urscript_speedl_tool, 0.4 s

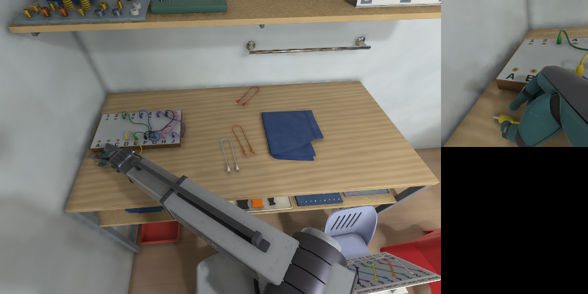R -509 747 486, -72 69 -11, -13 3 99, 5, tips 15 31 122, 15 64 122, 6 37 87, -9 32 79, -18 33 70. Base. Head -5 53. Camera 1606, 0 80 60, 100 0 0

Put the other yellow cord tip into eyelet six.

speedl(in_tool([-0.005, 0.000, 0.041, 0.00, 0.00, 0.00]), a=5)
rq_move(242)
set_thumb([0.000, 0.000, 0.000])
set_index([0.000, 0.000, 0.000])
set_middle([0.000, 0.000, 0.000])
set_ring([0.000, 0.000, 0.000])
set_little([0.000, 0.000, 0.000])
set_base([0.000, 0.000, 0.000])
set_head([0.00, 0.00])
